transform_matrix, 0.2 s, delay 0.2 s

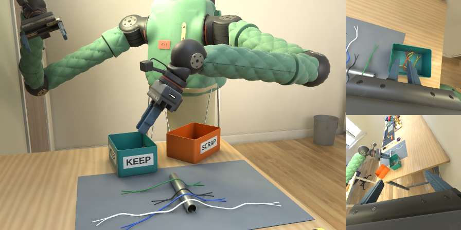R 768 -210 306, 52 65 -55, 58 -74 -33, 110. L 941 212 110, 34 -46 -82, -80 -60 0, 20. Camera 1665 565 352, -91 -34 -25, -35 94 0
right matrix: 0.624 0.581 0.522 0.768 0.147 -0.744 0.652 -0.210 0.767 -0.330 -0.550 0.306; gripper: 0.110
left matrix: 0.491 -0.802 0.340 0.941 -0.658 -0.597 -0.459 0.212 0.571 0.002 -0.821 0.110; gripper: 0.020

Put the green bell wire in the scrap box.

right matrix: 0.624 0.581 0.522 0.769 0.148 -0.744 0.651 -0.209 0.767 -0.329 -0.550 0.306
left matrix: 0.408 -0.817 0.407 0.966 -0.574 -0.576 -0.582 0.283 0.710 0.004 -0.704 0.100
